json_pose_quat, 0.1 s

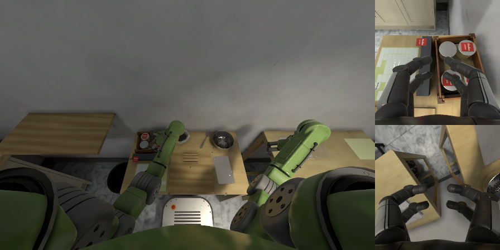R 368 -494 188, 0 0 -100, 43 90 0, 34, tips 18 -25 131, 18 25 131, -18 25 130, -18 -25 130. L 467 223 119, -2 68 -73, 100 0 -4, 23, tips 18 20 146, 18 -18 146, -18 -19 145, -18 20 145. Base. Head 0 55. Camera 107 -2 858, 57 0 -82, 0 -100 0
{"right": {"position": [0.368, -0.494, 0.188], "rotation": [0.000, 0.221, 0.975, 0.002], "gripper": 0.034, "thumb": [0.018, -0.025, 0.131], "index": [0.018, 0.025, 0.131], "middle": [-0.018, 0.025, 0.130], "ring": [-0.018, -0.025, 0.130]}, "left": {"position": [0.467, 0.223, 0.119], "rotation": [0.269, -0.664, -0.652, -0.247], "gripper": 0.023, "thumb": [0.018, 0.020, 0.146], "index": [0.018, -0.018, 0.146], "middle": [-0.018, -0.019, 0.145], "ring": [-0.018, 0.020, 0.145]}, "base": [0.000, 0.000, 0.000], "head": [-0.002, 0.959]}

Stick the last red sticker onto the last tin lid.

{"right": {"position": [0.367, -0.494, 0.188], "rotation": [0.001, 0.221, 0.975, 0.002], "ring": [-0.018, -0.026, 0.131]}, "left": {"position": [0.432, 0.263, 0.128], "rotation": [0.229, -0.615, -0.675, -0.336], "gripper": 0.028, "thumb": [0.018, 0.022, 0.146], "index": [0.018, -0.022, 0.147], "middle": [-0.018, -0.022, 0.146], "ring": [-0.018, 0.022, 0.147]}}
